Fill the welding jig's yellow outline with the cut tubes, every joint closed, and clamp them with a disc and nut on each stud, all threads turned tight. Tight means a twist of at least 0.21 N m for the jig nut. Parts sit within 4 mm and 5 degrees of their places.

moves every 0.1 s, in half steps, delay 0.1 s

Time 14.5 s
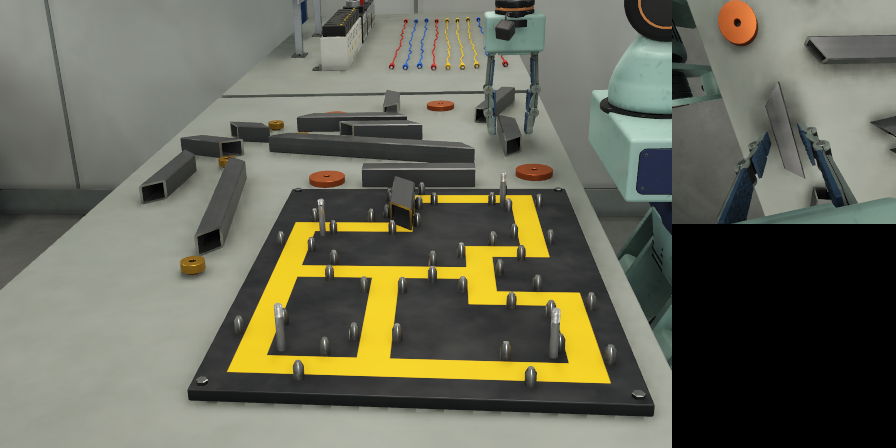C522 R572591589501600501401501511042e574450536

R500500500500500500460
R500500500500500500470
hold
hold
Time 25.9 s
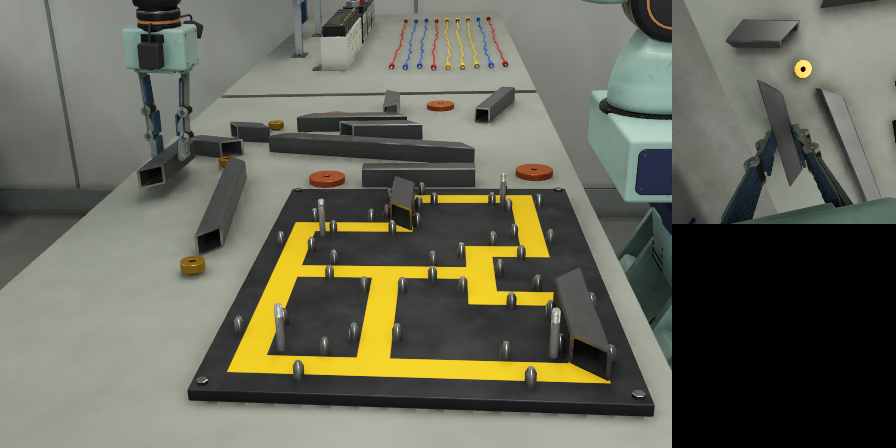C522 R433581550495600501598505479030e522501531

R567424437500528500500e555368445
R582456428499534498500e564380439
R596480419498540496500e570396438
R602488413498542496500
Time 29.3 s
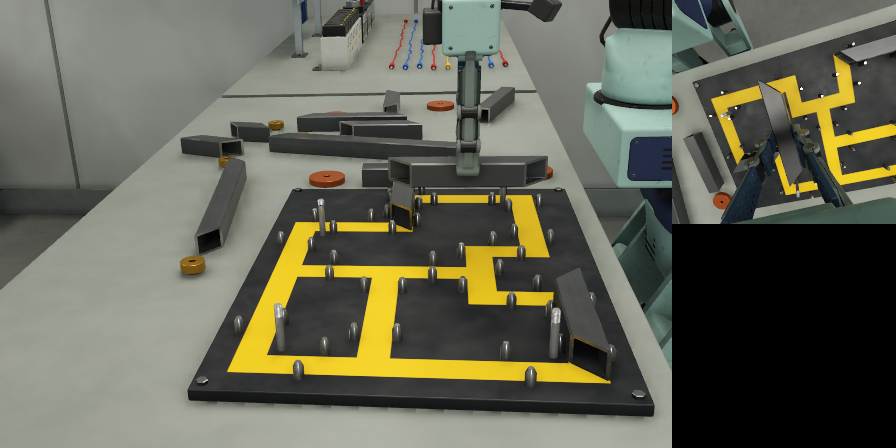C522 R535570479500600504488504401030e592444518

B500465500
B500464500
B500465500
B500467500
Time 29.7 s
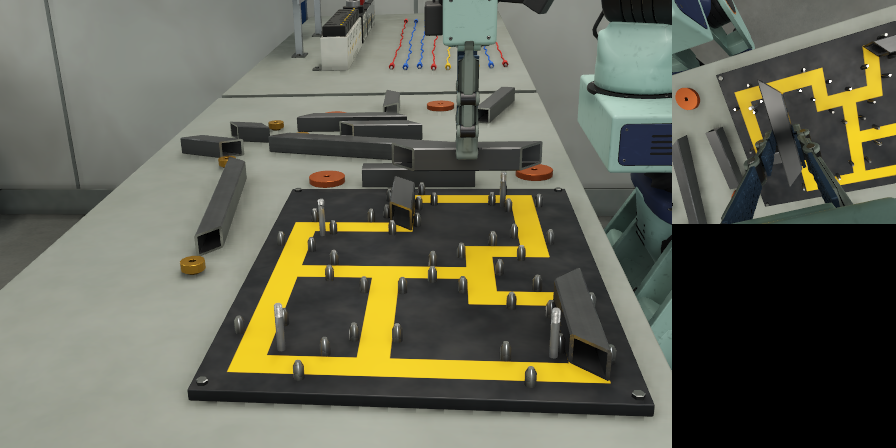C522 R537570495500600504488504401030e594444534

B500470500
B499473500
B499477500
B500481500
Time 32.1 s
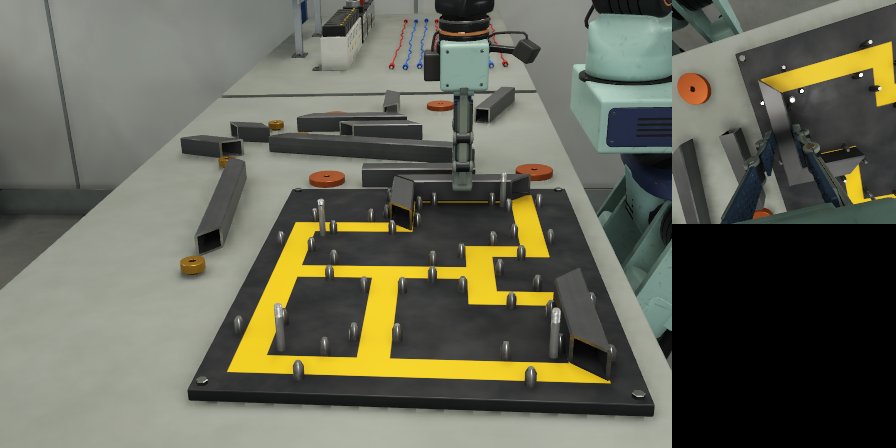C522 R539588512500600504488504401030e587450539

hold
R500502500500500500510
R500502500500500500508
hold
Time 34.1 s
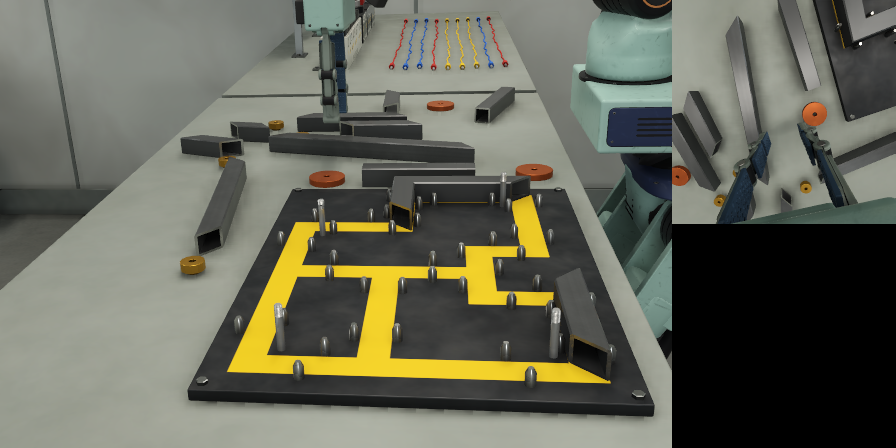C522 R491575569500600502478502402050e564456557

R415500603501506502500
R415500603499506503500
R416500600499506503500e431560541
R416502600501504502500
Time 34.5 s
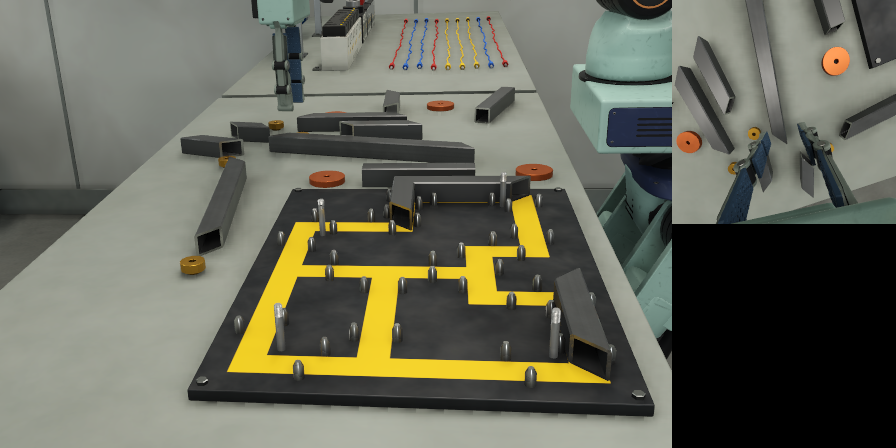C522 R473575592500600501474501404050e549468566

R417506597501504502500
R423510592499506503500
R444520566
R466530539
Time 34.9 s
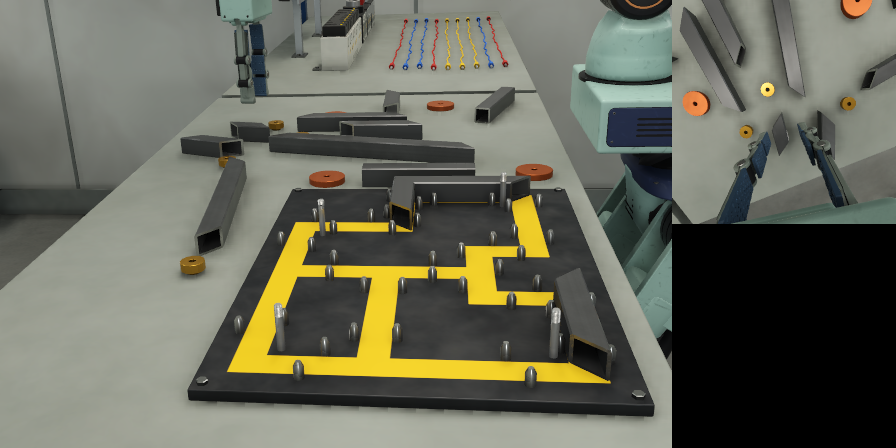C522 R457577611501600500471500404050e536486578

R485522514
hold
R499498498501502502500
hold
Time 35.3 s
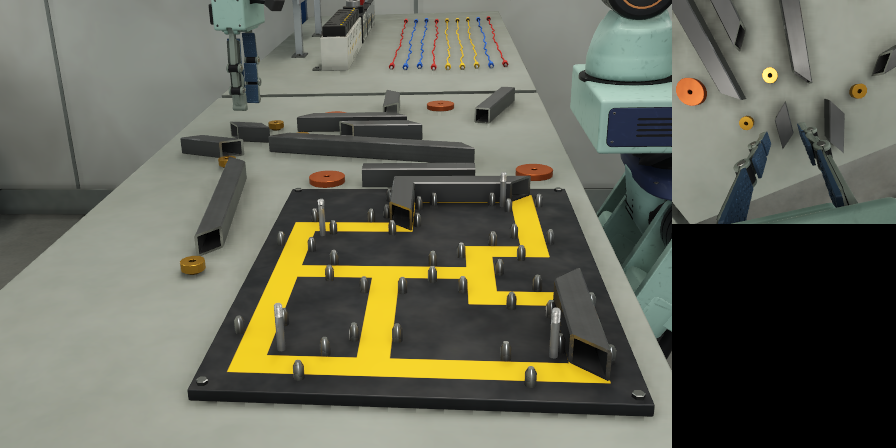C522 R455580613500600501470500405050e534489580

hold
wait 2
R499500498
hold
R497500499
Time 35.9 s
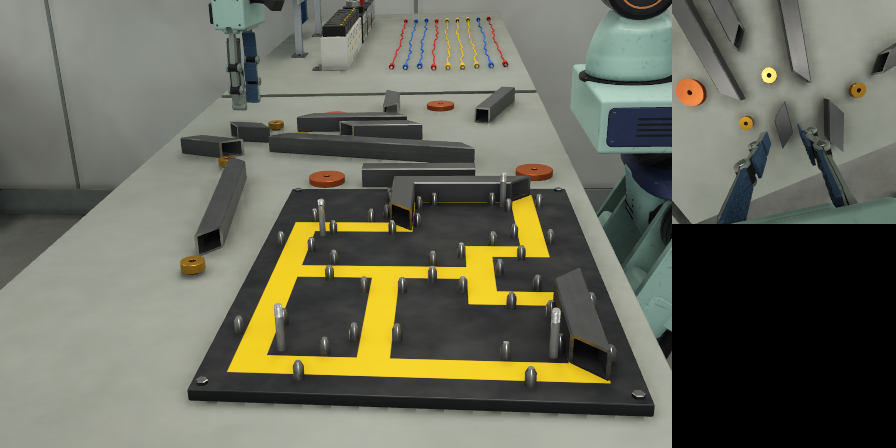C522 R455580613500600501470500405050e534489579

hold
hold
hold
R503524501
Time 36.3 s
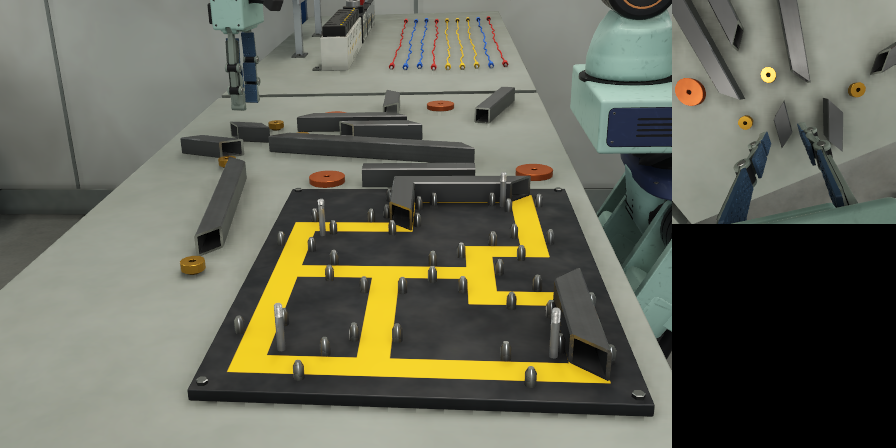C522 R454580612500600501470500405050e534489580

R503546501
R503554501
R500546500
R500528500
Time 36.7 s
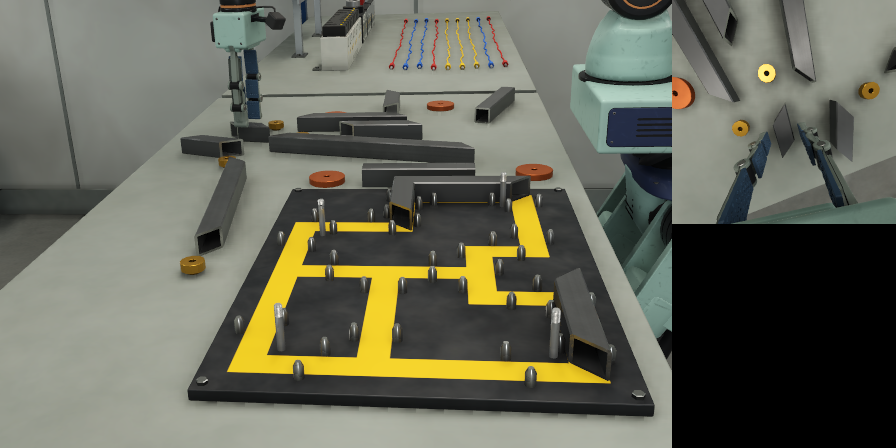C522 R455590613500600501470501405050e532493580

hold
hold
R500500500500500500460
R500500500500500500460
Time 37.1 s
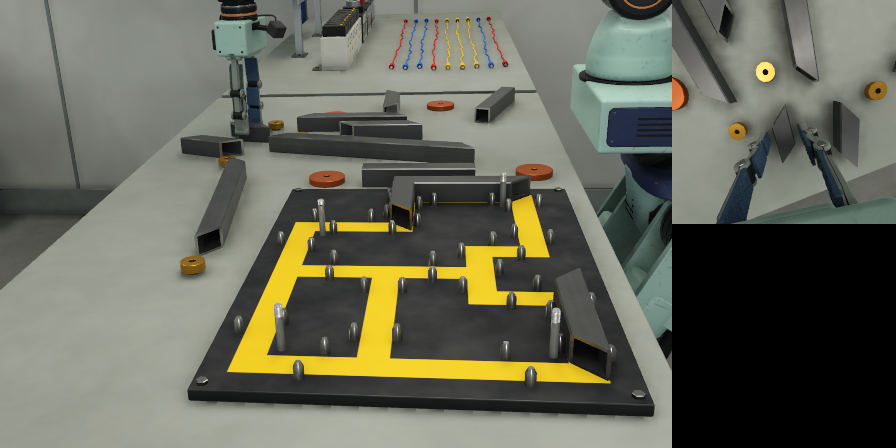C522 R455592613500600501470501405050e532493580

R500500500500500500460
R500498500500500500460
R500500500500500500469
hold
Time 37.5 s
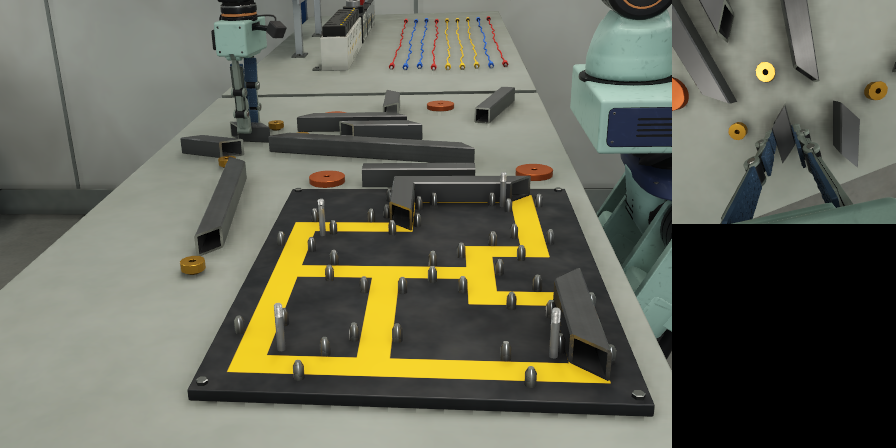C522 R455592613500600501470501405030e532493580

hold
hold
R500472500
R502442495
R514416475
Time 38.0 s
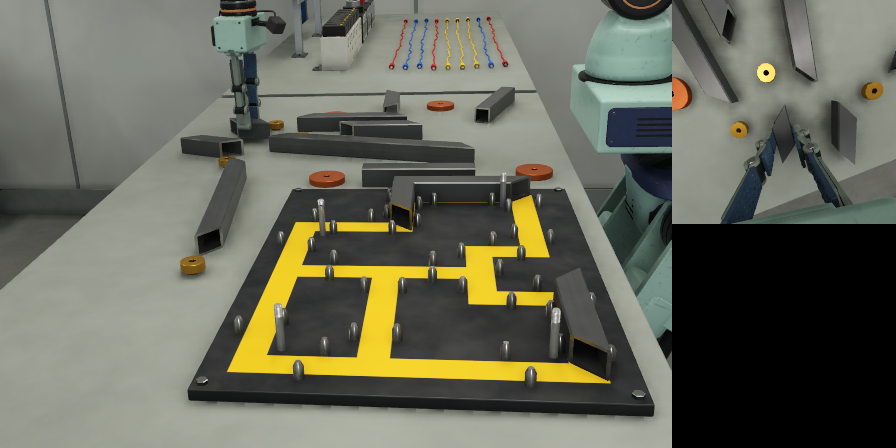C522 R455585612499600501470500405029e534490580

R532412448500498500500
R549430420
R564456399499496498500
R568482390
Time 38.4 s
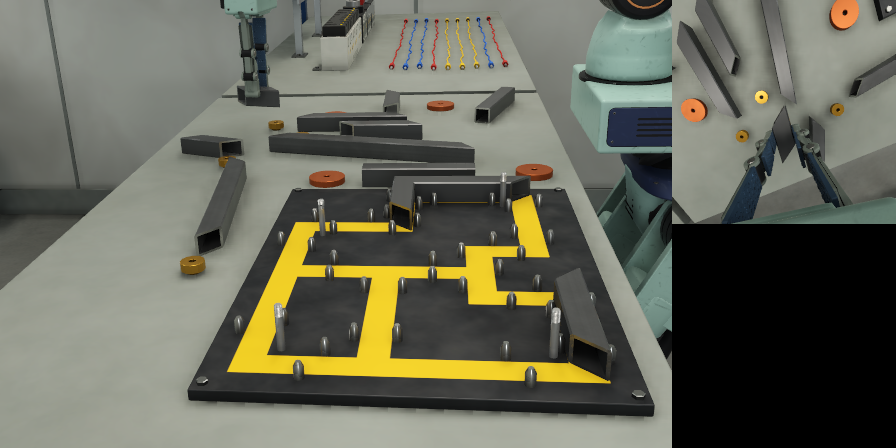C522 R465571596498600501472500404029e545472569

R570494389499496498500e558442437
R572498386499496498500e560450441
R571498386501496497500
R567498388501496497500
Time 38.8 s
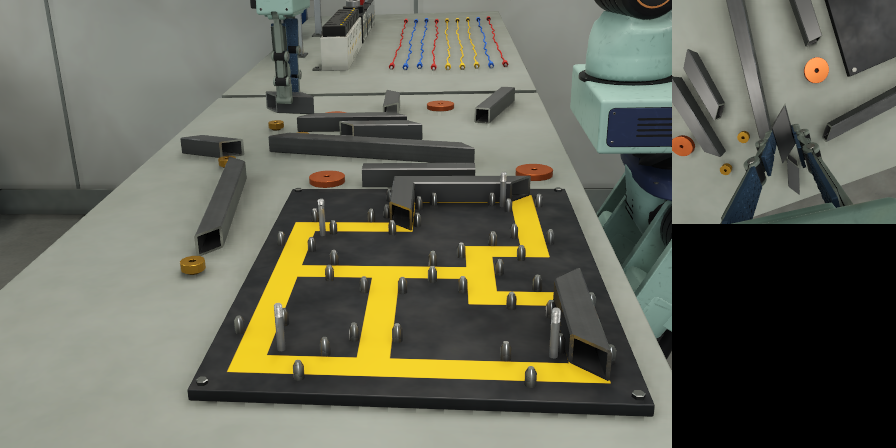C522 R481570571499600501474500403029e559460556

R567500388499496498500
R571500386499496498500
R569498387499496498500
R569498387499494498500
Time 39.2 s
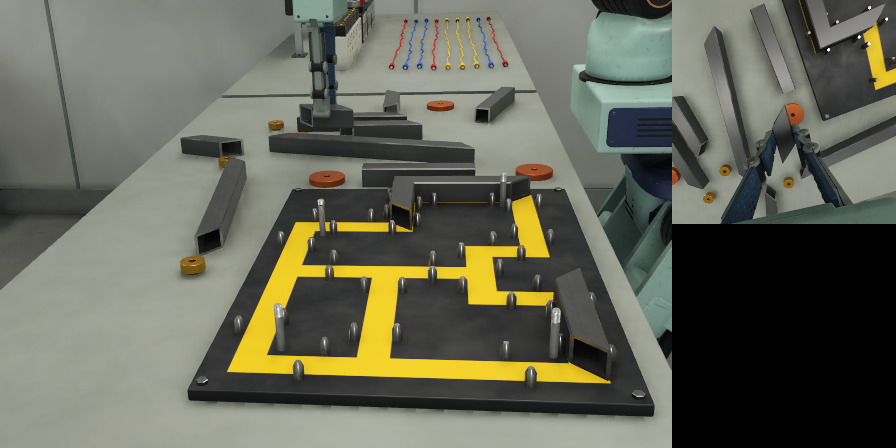C522 R496570546499600501477500403029e572453549

R569498387
R570498389499496498500
R569500387497496499500
R567500388497496499500
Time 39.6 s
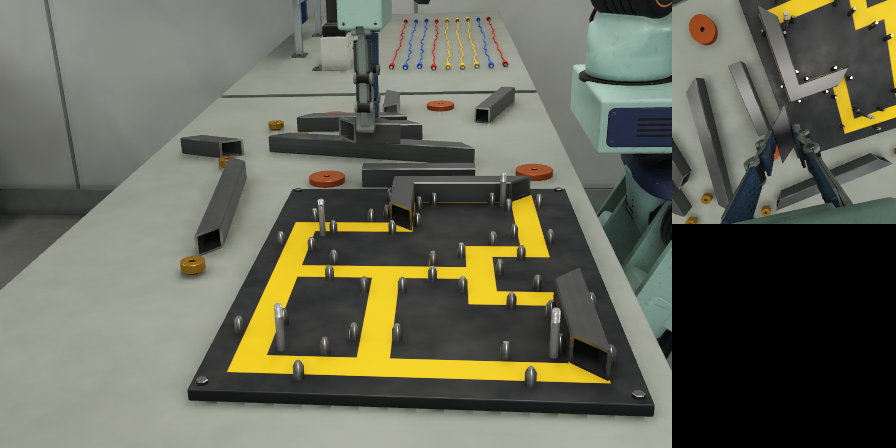C522 R511570521499600500481500402029e581450544

R569498387499496498500
R571498386499496498500
R569498387500496500500
R569500387500494500500
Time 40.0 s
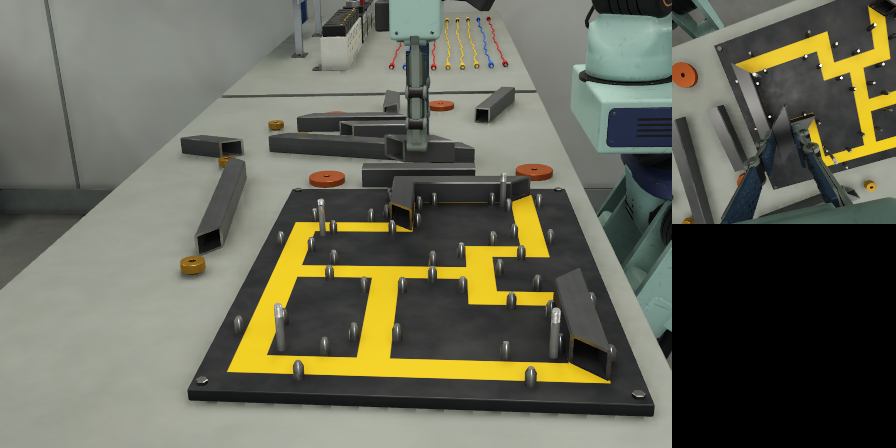C522 R527570496499600500484500401029e587450538

R568500390e520510459
R566502391497496499500e520512454
R562506400497496499500
R546518426
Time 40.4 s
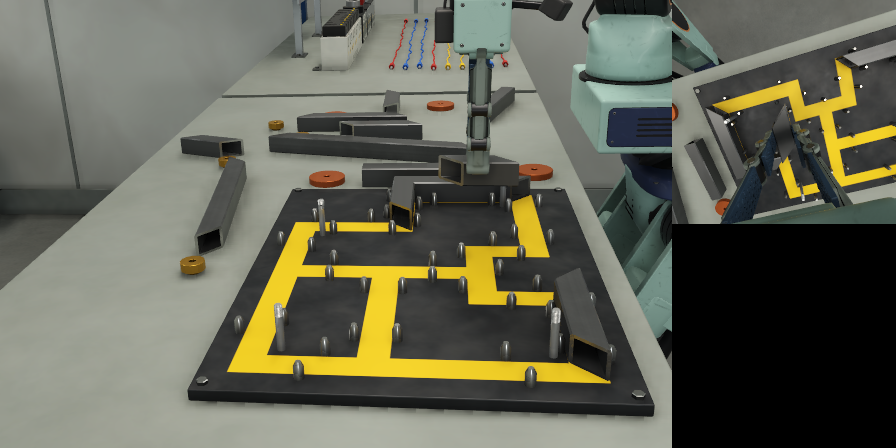C522 R542571472499600500487500401029e591453528

R528528457
R511520481497498499500
R503506496
hold
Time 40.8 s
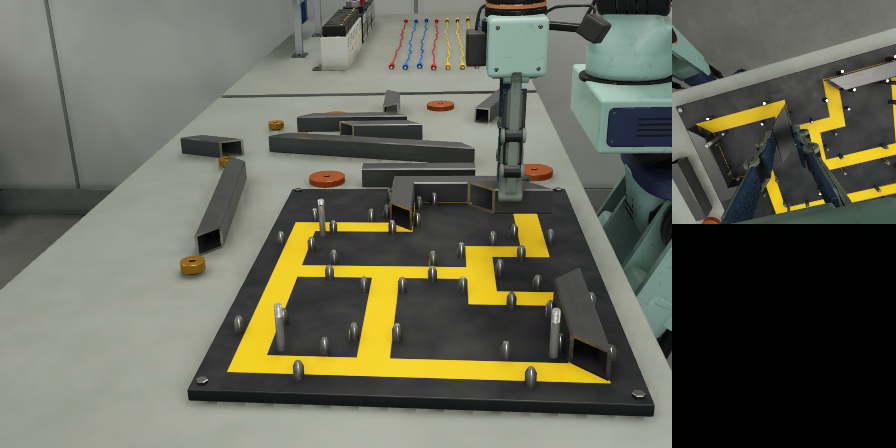C522 R545575466499600499488499401029e591455524

hold
R498514501
R498530501
R500534500
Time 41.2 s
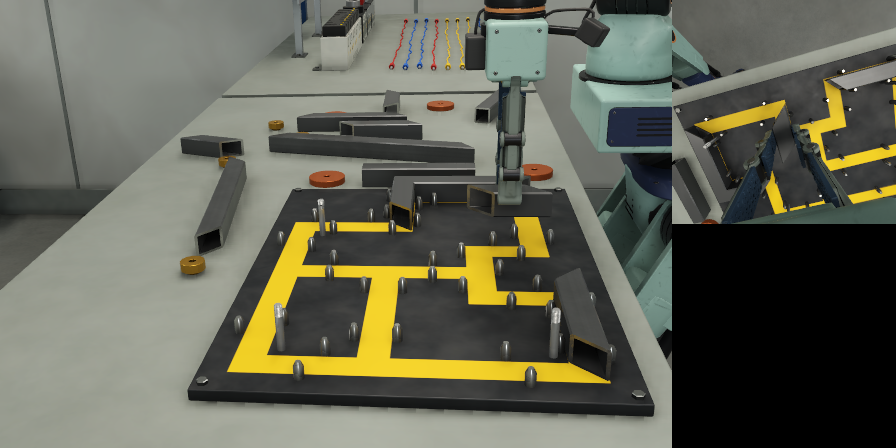C522 R545578466499600499488499401029e590456523

R500528500
R500524500
R500522500
R501522502
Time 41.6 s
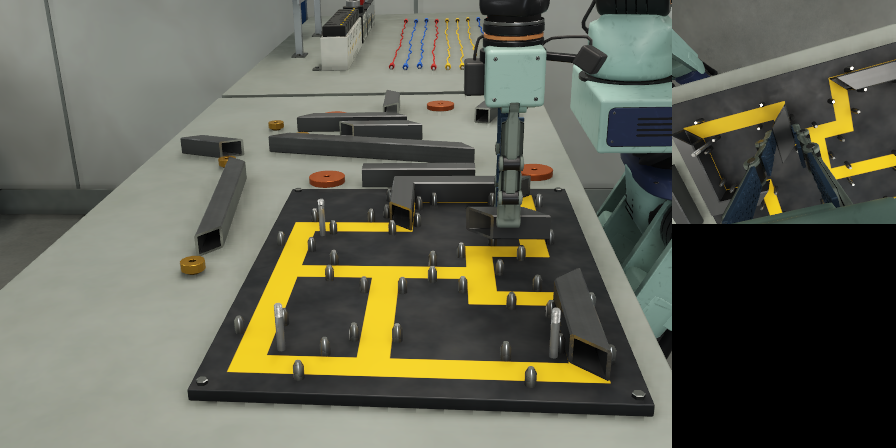C522 R545584466499600499488499401029e588458520

R500520500
R500516500
R500512500
hold
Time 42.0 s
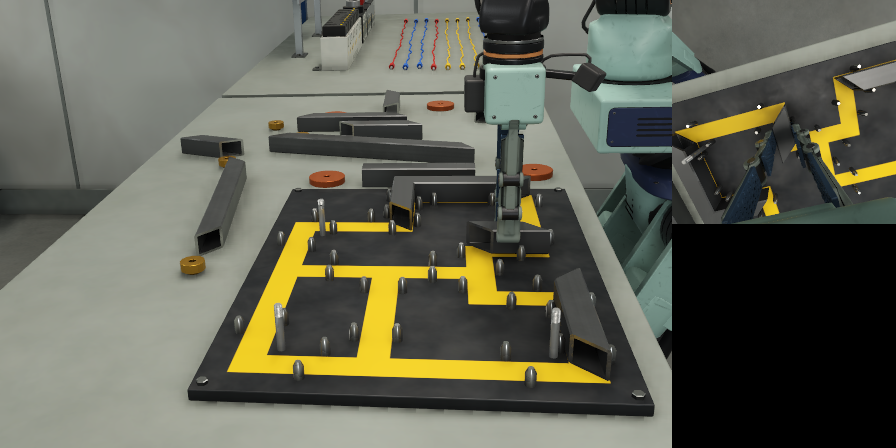C522 R545588466499600499488499401029e587460519

hold
hold
R500500500500500500510
R500500500500500500508
hold
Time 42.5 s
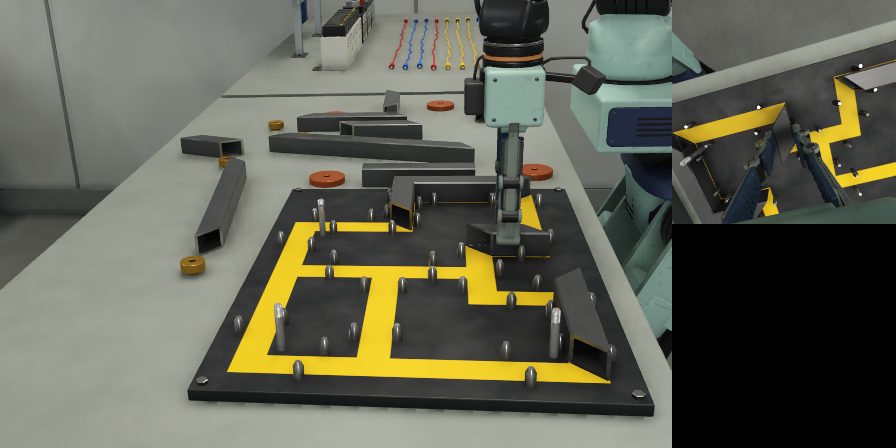C522 R545588466499600499488499401034e587460518

hold
R500486500
R500458500
R494440523
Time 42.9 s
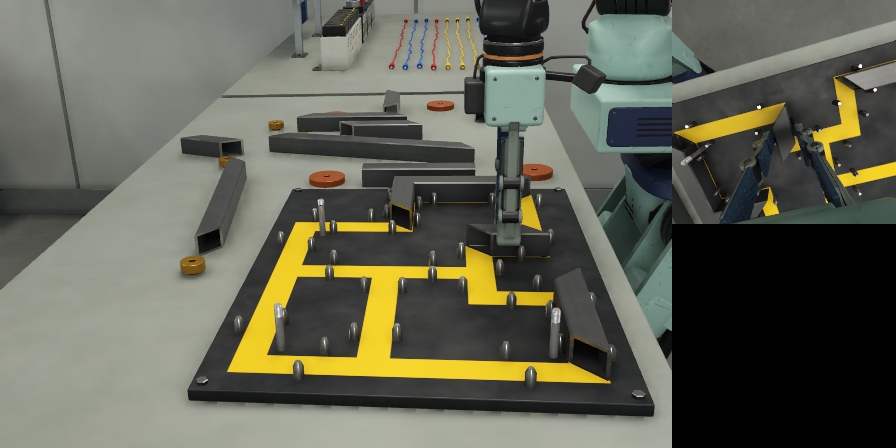C522 R545586466499600499488499401038e588458520

R484440562
R473456598
R470480618
R467496626502500499512
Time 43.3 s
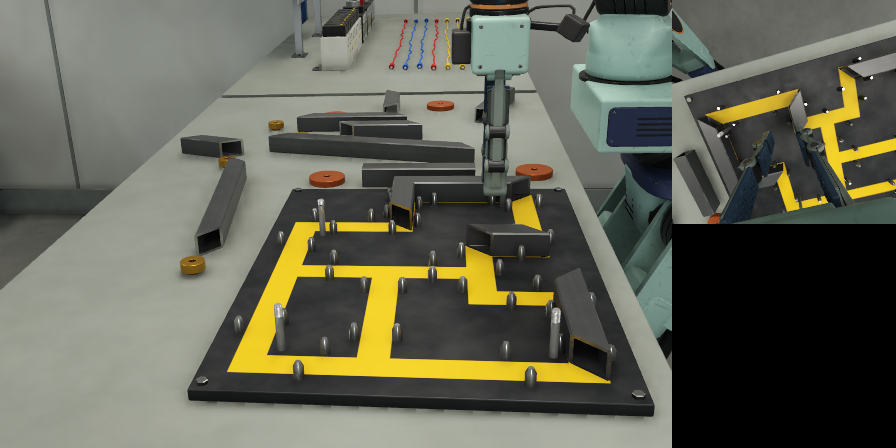C522 R541575481499600499488498401038e591450535

R465502631
R465502631
R465500631
R466500629
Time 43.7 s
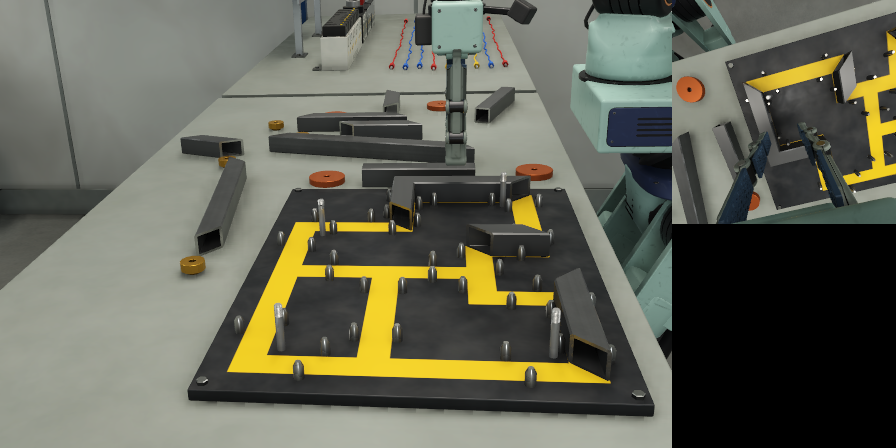C522 R533575510499600499488499401050e591446547

R465500627
R464500630
R464500630
R466500629
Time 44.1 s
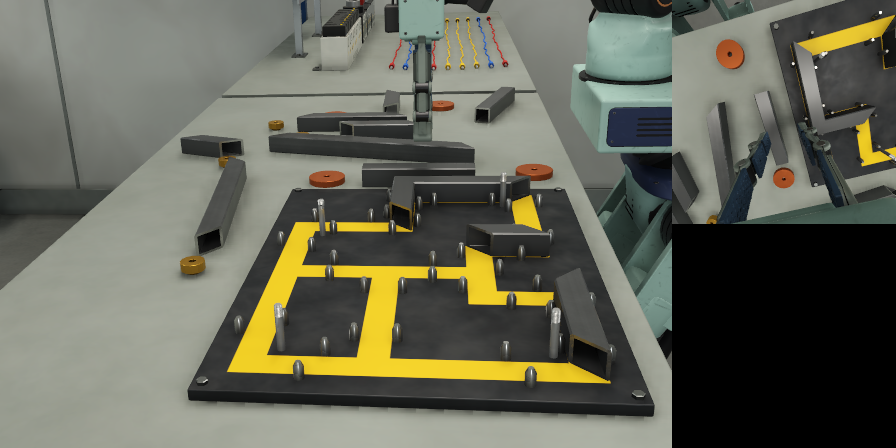C522 R526575539500600499488499401050e589445555

R466500629
R464500630
R464500630e465510515
R465500631e459514516
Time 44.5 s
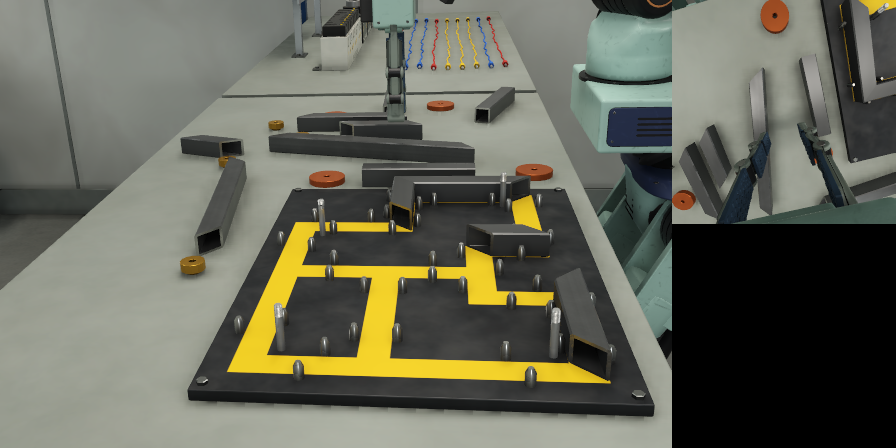C522 R518574568500600499488499401050e583447560

R465502627
R464502630
R466500629
R465502627
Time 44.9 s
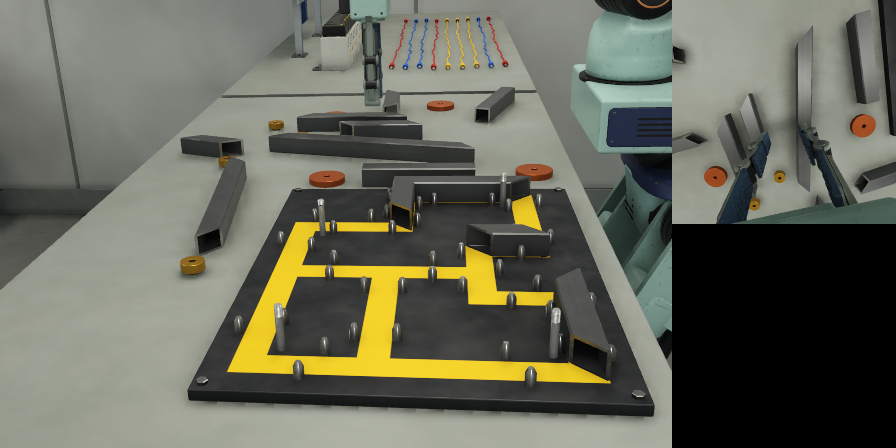C522 R511575596500600500488500401050e572451567

R466506624
R473514603
R482526567
R489526532
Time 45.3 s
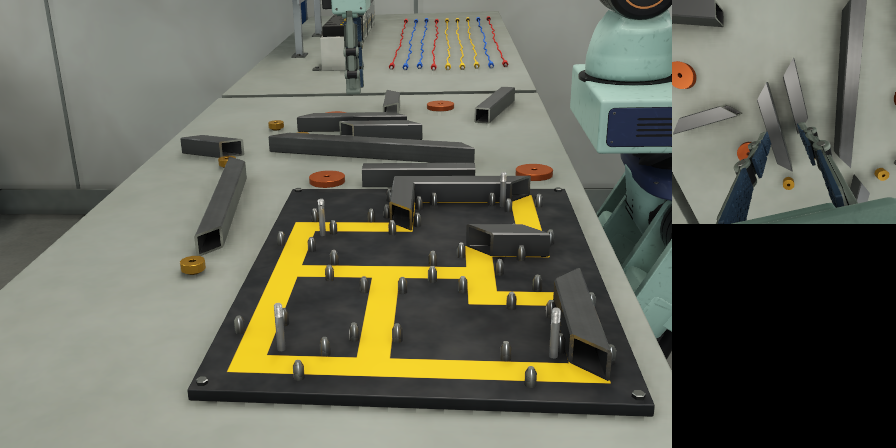C522 R504577621501600500488500401050e561458576

R496514511
hold
hold
hold
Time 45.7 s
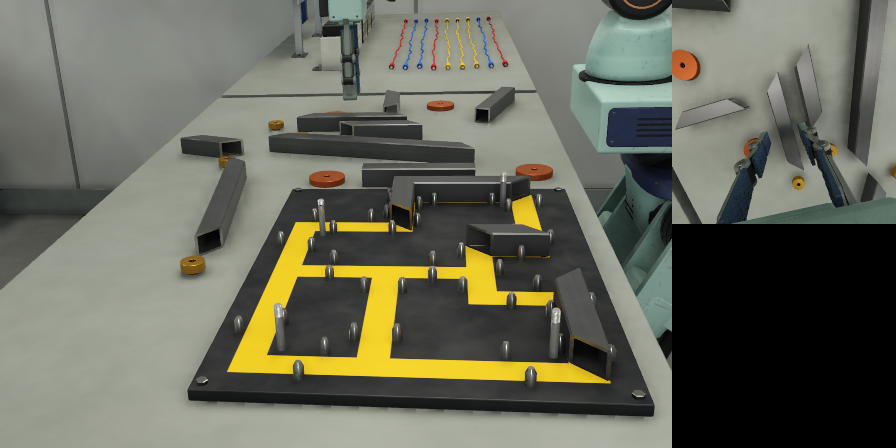C522 R504580623500600500488500401050e560459577

R498524496501500502500
R498546496
R499554498
R500548500
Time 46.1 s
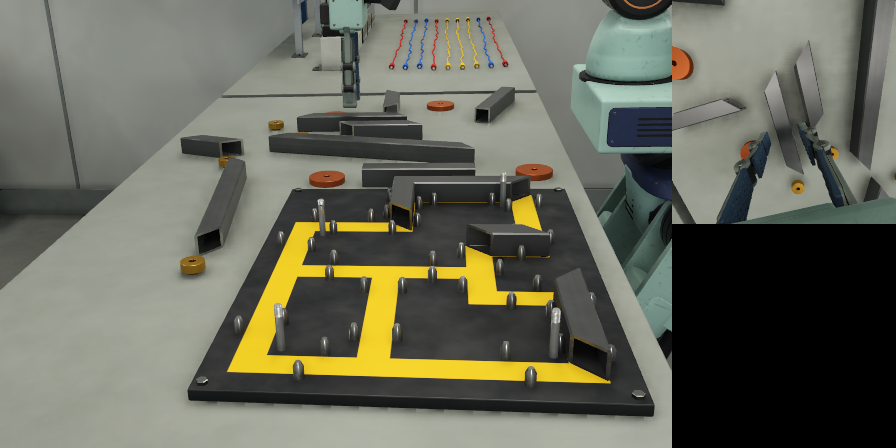C522 R503586623499600501488501401050e556462578

R500528500
hold
hold
R500498500500500500460
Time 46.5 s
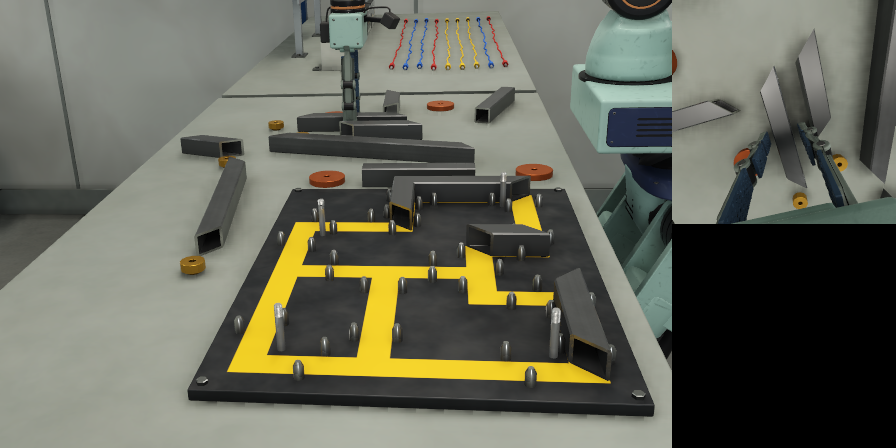C522 R503591623499600501488501401050e555463579

R500500500500500500460
R500500500500500500460
R500500500500500500460
R500500500500500500470
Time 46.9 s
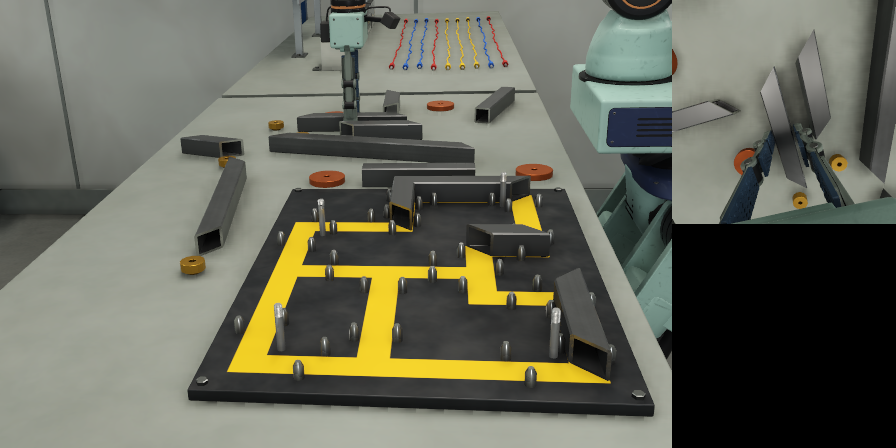C522 R504591623499600501488501401030e555463579

hold
hold
hold
R500470500
R500438496500498500500
